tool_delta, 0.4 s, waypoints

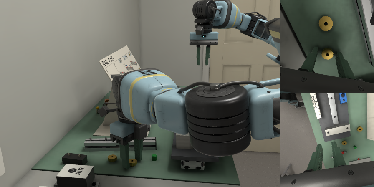R 252 202 1118, 0 100 0, -98 0 18, 22. L -35 390 675, 0 100 1, 64 -1 77, 42. Base. Camera 1268, -1 28 96, 100 3 0

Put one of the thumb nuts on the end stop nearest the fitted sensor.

L500500500500500500460 B500500500
